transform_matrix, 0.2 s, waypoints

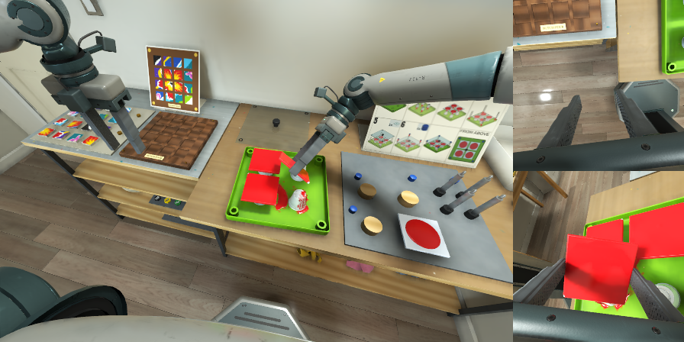R 539 -33 144, -46 54 -70, 82 -5 -58, 107. L 431 389 257, 0 0 -100, 0 -100 0, 60. Base. Camera 132 14 587, 63 11 -77, 17 -99 0
right matrix: 0.346 0.817 -0.462 0.539 0.840 -0.050 0.540 -0.033 0.418 -0.575 -0.703 0.144; gripper: 0.107
left matrix: 1.000 -0.002 0.001 0.431 -0.002 -1.000 -0.002 0.389 0.001 0.002 -1.000 0.257; gripper: 0.060
base: 0.000 0.000 0.000

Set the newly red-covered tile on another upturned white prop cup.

right matrix: 0.200 0.921 -0.333 0.570 0.933 -0.076 0.351 -0.044 0.298 -0.381 -0.875 0.131; gripper: 0.099
